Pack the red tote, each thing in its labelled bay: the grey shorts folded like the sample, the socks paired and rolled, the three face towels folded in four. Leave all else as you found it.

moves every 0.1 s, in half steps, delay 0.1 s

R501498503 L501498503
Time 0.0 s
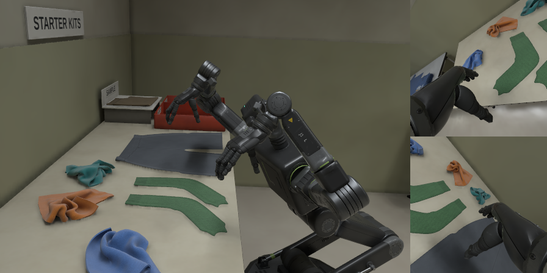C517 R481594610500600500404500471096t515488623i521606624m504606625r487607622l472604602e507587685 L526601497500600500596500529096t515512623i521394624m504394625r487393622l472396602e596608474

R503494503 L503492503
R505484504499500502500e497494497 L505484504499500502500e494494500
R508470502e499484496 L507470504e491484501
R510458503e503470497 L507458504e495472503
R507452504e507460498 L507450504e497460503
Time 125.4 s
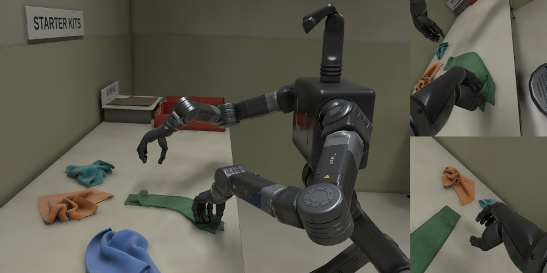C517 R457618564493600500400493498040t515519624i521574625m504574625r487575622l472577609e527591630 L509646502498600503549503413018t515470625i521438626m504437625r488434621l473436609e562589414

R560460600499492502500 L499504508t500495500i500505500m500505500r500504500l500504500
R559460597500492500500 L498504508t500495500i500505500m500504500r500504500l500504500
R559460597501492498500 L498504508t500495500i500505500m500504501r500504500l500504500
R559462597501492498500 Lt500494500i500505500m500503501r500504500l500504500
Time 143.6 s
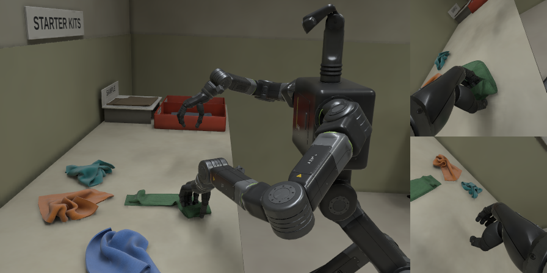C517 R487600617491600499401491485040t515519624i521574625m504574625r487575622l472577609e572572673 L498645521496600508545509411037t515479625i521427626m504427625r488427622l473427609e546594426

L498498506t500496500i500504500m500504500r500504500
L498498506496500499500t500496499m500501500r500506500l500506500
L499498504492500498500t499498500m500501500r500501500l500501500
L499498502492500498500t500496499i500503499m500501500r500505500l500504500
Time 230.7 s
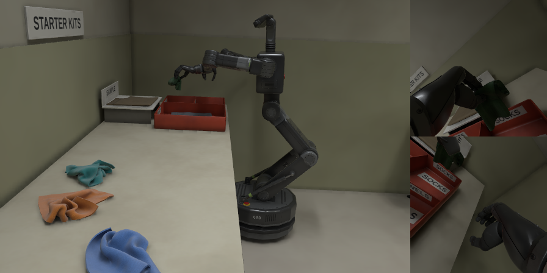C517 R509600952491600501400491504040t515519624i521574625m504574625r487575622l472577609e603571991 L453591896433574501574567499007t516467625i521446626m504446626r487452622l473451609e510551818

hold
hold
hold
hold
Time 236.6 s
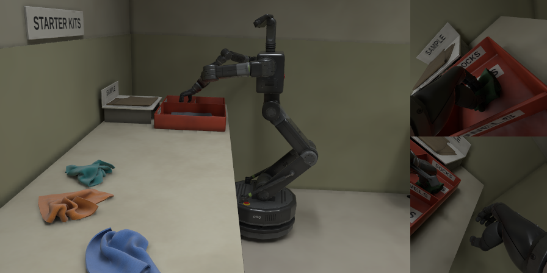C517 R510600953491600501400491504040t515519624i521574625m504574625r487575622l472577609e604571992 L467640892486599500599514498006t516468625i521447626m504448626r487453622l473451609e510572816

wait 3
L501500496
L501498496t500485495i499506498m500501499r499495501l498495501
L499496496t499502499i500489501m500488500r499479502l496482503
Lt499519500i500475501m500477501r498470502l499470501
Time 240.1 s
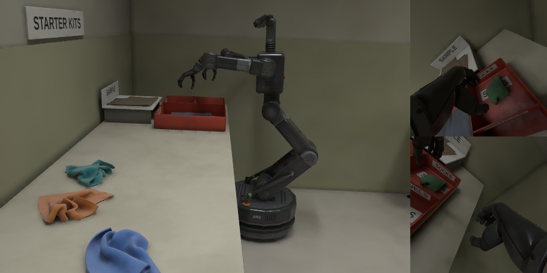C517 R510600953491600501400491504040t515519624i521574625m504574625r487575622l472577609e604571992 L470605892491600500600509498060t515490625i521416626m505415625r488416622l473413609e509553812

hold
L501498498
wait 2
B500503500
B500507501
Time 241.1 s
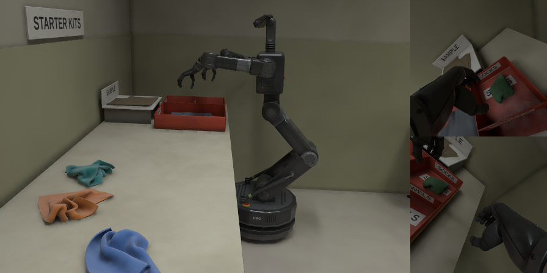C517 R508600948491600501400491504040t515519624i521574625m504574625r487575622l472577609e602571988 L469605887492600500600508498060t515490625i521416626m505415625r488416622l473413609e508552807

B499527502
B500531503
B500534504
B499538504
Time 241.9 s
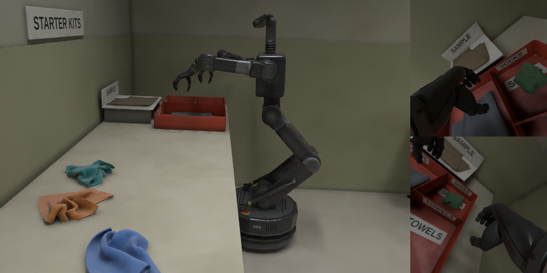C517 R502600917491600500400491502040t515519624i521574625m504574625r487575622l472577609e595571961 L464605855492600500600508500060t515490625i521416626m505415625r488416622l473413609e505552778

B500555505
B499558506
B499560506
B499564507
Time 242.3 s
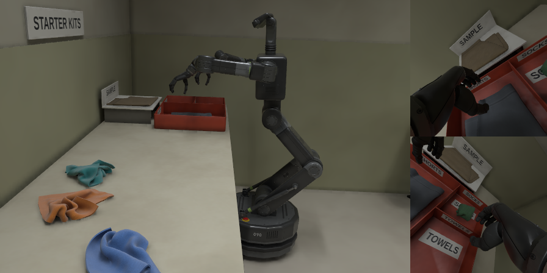C517 R497600893491600500400491500040t515519624i521574625m504574625r487575622l472577609e590571939 L460605831492600499600508502060t515490625i521416626m505415625r488416622l473413609e502552755

B499565507
B498568507
B499570507
B499572507
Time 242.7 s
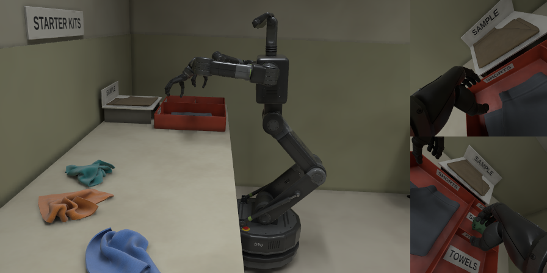C517 R492600865491600500400491498040t515519624i521574625m504574625r487575622l472577609e584571912 L456605801492600499600508503060t515490625i521416626m505415625r488416622l473413609e500552727

B499574508
B498576508
B499576508
B499579507
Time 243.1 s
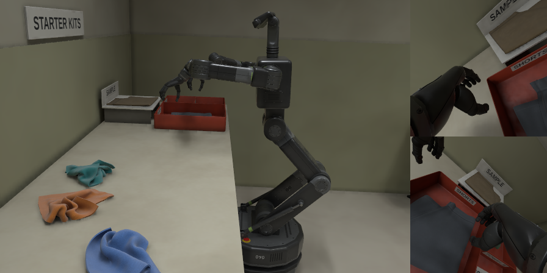C517 R486600832491600500400491496040t515519624i521574625m504574625r487575622l472577609e578571883 L452605768492600499599508506060t515490625i521416626m505415625r488416622l473413609e497552695

B499579508
B498580508
B498581508
B498581508
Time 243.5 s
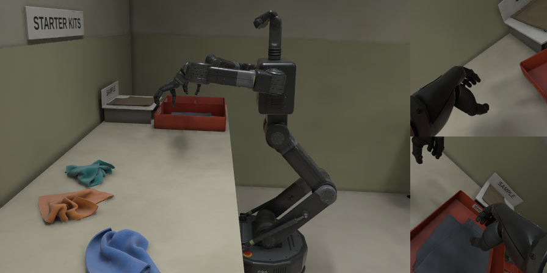C517 R481600797491600500401491494040t515519624i521574625m504574625r487575622l472577609e572571850 L449605732492600499599508508060t515490625i521416626m505415625r488416622l473413609e495552661

B498582509
B499582509
B499581508
B499580508
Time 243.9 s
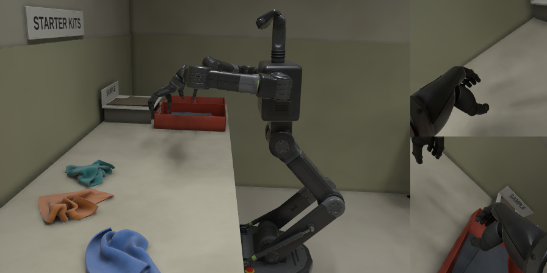C517 R477600761491600500401491492040t515519624i521574625m504574625r487575622l472577609e566571816 L446604695492600499599508510060t515490625i521416626m505415625r488416622l473413609e495552625

B498580508
R503496497 B498579508
B498578508
B499577508
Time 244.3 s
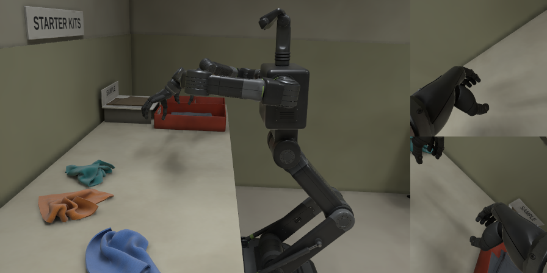C517 R474600726491600499401491489040t515519624i521574625m504574625r487575622l472577609e562571783 L445605660492600499599508513060t515490625i521416626m505415625r488416622l473413609e494552591

B499576507
B499575507
B499573507
B499572508
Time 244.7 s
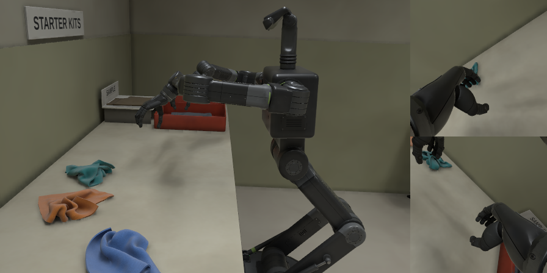C517 R471600693491600499401491487040t515519624i521574625m504574625r487575622l472577609e558571751 L443605626492600498599508515060t515490625i521416626m505415625r488416622l473413609e495552558

B499568507
B498567507
B499563506
B499562506
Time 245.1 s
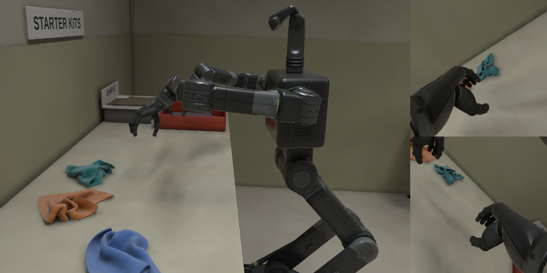C517 R470600662491600499401491485040t515519624i521574625m504574625r487575622l472577609e555571722 L443605595492600498598508517060t515490625i521416626m505415625r488416622l473413609e496552528

B499558506
B499557506
B499552505
B499549505
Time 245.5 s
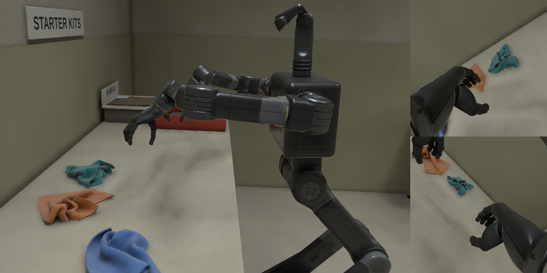C517 R469600637491600499402491484040t515519624i521574625m504574625r487575622l472577609e554571697 L444605569492600498598508518060t515490625i521416626m505415625r488416622l473413609e498552502

B499546505
B500543504
B500540504
B499536504
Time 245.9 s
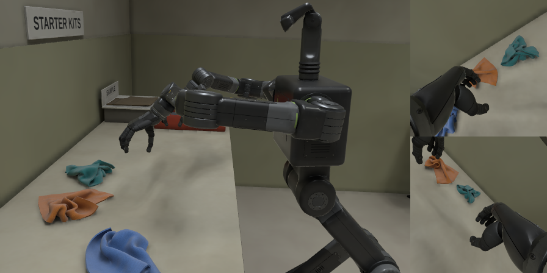C517 R469600617491600499402491482040t515519624i521574625m504574625r487575622l472577609e552571677 L444605549492600498598508519060t515490625i521416626m505415625r488416622l473413609e499552481

B499532504
B500528502
B500525502
B500521502
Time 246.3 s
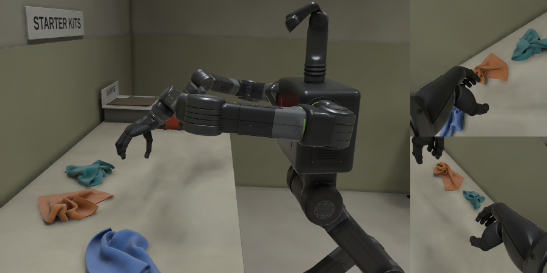C517 R469600603491600499402491481040t515519624i521574625m504574625r487575622l472577609e552571664 L445605534492600498598508520060t515490625i521416626m505415625r488416622l473413609e500552467

B499517502
B500512501
B500509501
hold
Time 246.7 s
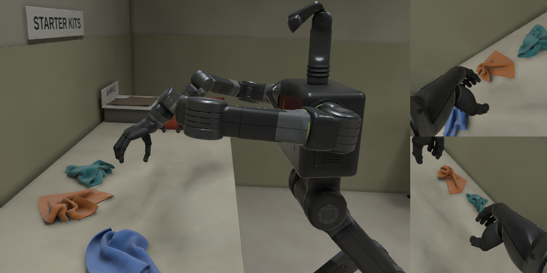C517 R469600596491600499402491481040t515519624i521574625m504574625r487575622l472577609e552571656 L445605527492600498597508521060t515490625i521416626m505415625r488416622l473413609e501552459

hold
hold
hold
hold
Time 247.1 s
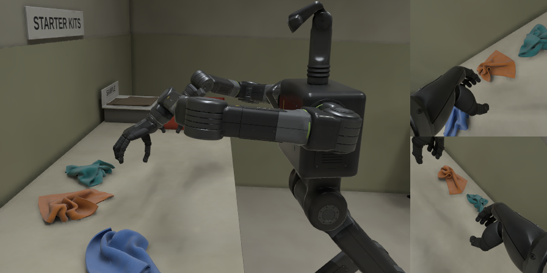C517 R469600595491600499402491481040t515519624i521574625m504574625r487575622l472577609e551571655 L445605527492600498597508521060t515490625i521416626m505415625r488416622l473413609e501552458

hold
hold
hold
hold
R495498490500502500500t500503500i500498500m500498500r500497500l500496500 L502498492500502500500t500498500i500502500m499502501r500503500l500504500
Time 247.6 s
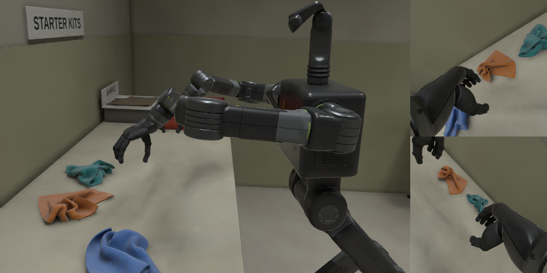C517 R469600595491600499402491481040t515519624i521574625m504574625r487575622l472577609e551571655 L445605526492600498597508521060t515490625i521416626m505415625r488416622l473413609e501552458

R487498481500506500500t500505500i500496500m500496500r500495500l500495500 L503498484500504500500t500493500i500508500m499508501r500505500l500506500
R474500469500510500500i500496500m500496500 L502498473500506500500t500498500i500501500m500501500
R467504460500514500500i500499500m500499500 L503498465500508500500t501486498i500506499m500503499r500505500l500504500
R457508450501516498500t500500501i500499500m500499500 L503498457500510500500t500497500i500504500m500504500r500504500l500504500
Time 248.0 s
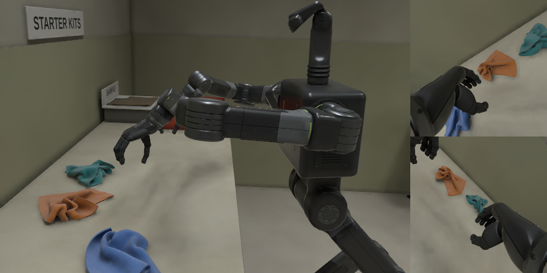C517 R465600592492600499401491485032t515524624i521570625m504571625r487570622l472573609e547573653 L445605524492600498598508518052t515486625i521420626m504419625r488420622l473419609e501553455

R449512443501520498500t500502500 L505498451502512501500t500497500i500505500r500504500
R441516437501522498500t500508499i500496500m500497500 L507498446502514501500m500505500
R438522431500526500500t500501500i500499500m500499500 L507498441500516500500t500491498i500505499m500502499
R436526433500526500500t500498500 L505498439500516500500t501479496i500510498m500504499e520496437
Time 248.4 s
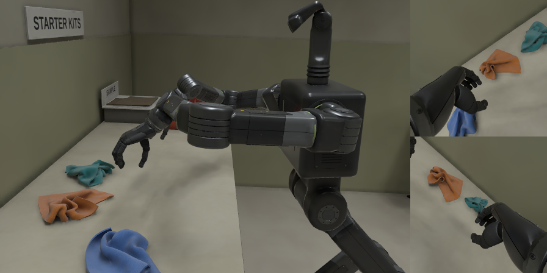C517 R455603581493600500400493498025t515528624i521568625m504569625r487570622l472572609e531580643 L446605514491600499599509510041t515481624i521425625m504425625r488424622l473423609e504553444

R435528435500526500500 L505496439500516500500t500501500i500499500m500501500e525492435
R434534437501526498500i500501500 L507496439500516500500i500496501
R436534439500528500500 L507496439500516500500
R435540441500528500500 L507500439500516500500
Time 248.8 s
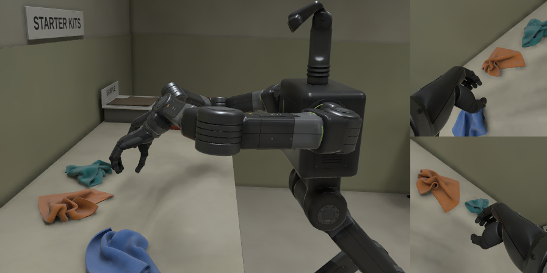C517 R442609569494600501401494516030t515525624i521569625m504569625r487570622l472572609e517585627 L447604503491600500600509499036t515478624i521427625m504426625r488425622l473423609e508552432

R434542443500528500500 L505498439502516501500
R436546445501524498500 L505496441502516501500
R437550448501522498500 L505498439500516500500
R440556453500518500500e468504416 L505498439500516500500
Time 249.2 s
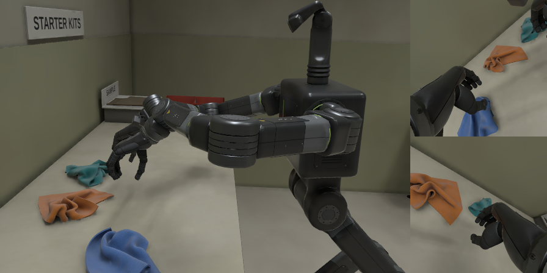C517 R430618558496600501406496532030t515524624i521569625m504569625r487570622l472572609e507588610 L447604492491600501599509489039t515480624i521426625m504426625r488425622l473423609e515554420

R440562457500516500500 L507498441500514500500
R446562466500514500500 L505498445500514500500e538500455
R451560469498512499500 L506498449500514500500e532494466
R461554477497510501500 L504498455500512500500e528498471
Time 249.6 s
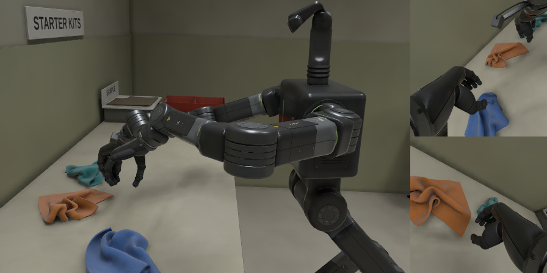C517 R419629550498600502409497542030t515524624i521569625m504569625r487570622l472572609e502589593 L448605481491600502597509479039t515480624i521426625m504426625r488425622l473423609e522555411

R468546483499508502500 L504496463500510500500
R476536490499506502500 L504498474500508500500
R482526492 L504496482
R490512497 L503496490500502500500
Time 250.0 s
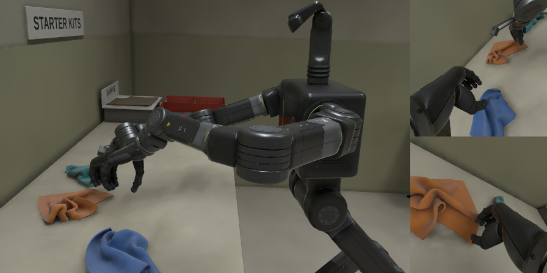C517 R413638546498600502412497547030t515524624i521569625m504569625r487570622l472572609e501589581 L449605474491600503596509473039t515480624i521426625m504426625r488425622l473423609e527554406

R498504499
hold
hold
hold
